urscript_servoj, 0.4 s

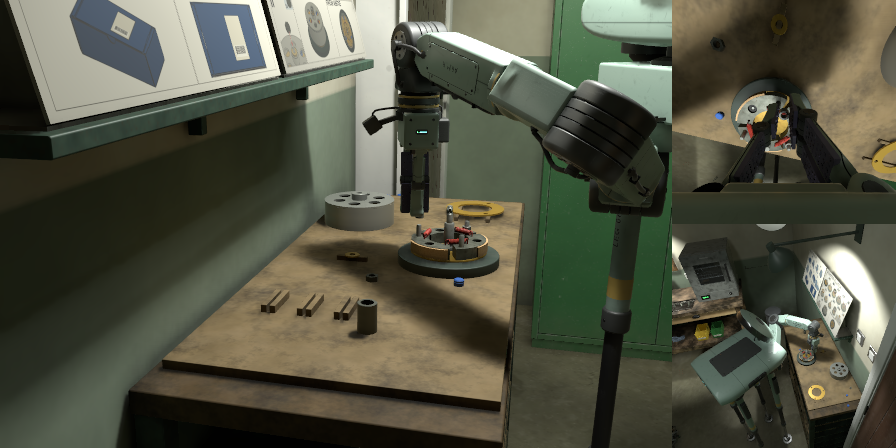R joints -50 107 62 126 60 101 -68, 541 -105 963, 0 0 -100, -26 -97 0, 13. Torso joints 583. Camera 995 932 1244, -28 -92 -27, -95 30 -1
servoj([-0.8655, 1.8619, 1.0828, 2.1958, 1.0433, 1.7678, -1.1928])
rq_move(228)
set_torso([0.583])

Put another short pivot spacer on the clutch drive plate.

servoj([-0.8947, 1.8621, 1.0906, 2.2006, 1.0480, 1.7598, -1.1646])
rq_move(240)
